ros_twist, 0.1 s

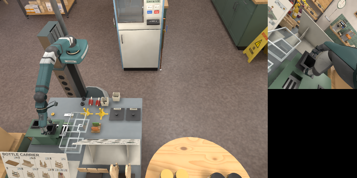R 137 -776 973, 1 -2 -100, 7 -100 2, 55, tips 15 11 124, 24 79 126, 7 83 125. Base. Camera 852 -1279 2067, -12 63 -76, 99 12 -5

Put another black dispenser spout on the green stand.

twist: {linear: {x: -0.001, y: 0.027, z: 0.024}, angular: {x: 0.00, y: 0.00, z: 0.00}}
gripper: {position: 0.041}
thumb: {thumb_x: 0.000, thumb_y: 0.000, thumb_z: 0.000}
index: {index_x: 0.000, index_y: 0.000, index_z: 0.000}
middle: {middle_x: 0.000, middle_y: 0.000, middle_z: 0.000}
cmd_vel: {linear: {x: 0.000, y: 0.000}, angular: {z: 0.00}}
